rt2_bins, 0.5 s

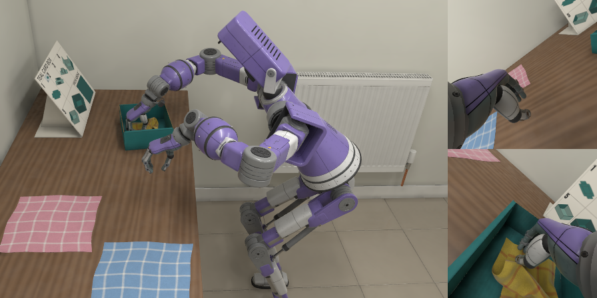R 621 -200 27, -9 -1 -100, 98 16 -9, 13, tips 15 33 124, 21 60 125, 4 61 126, -13 61 122. L 534 195 132, 14 0 -99, -99 0 -14, 27, tips 15 -26 124, 21 -68 125, 4 -68 126, -13 -68 121. Base. Camera 491 1516 1051, -11 -84 -54, -99 10 6

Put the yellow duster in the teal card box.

0 126 127 121 127 127 126 221 128 128 128 128 128 128 128 128 128 128 128 128 128 128 128 128 128 128 185 128 128 128 128 128 128 128 128 128 128 128 128 128 128 128
